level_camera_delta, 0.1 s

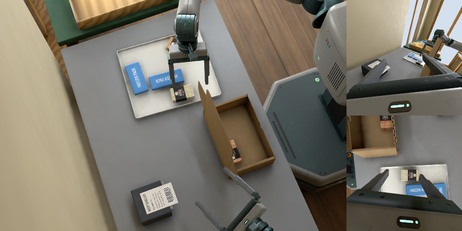R -8 1748 778, 3 93 -37, -100 0 -9, 109. L 61 1621 355, -68 14 72, 64 -36 68, 128. Base. Camera 1850, -4 94 35, 100 4 0

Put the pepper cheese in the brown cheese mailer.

R472541493499486500503 L500500500500500500500 B500500500
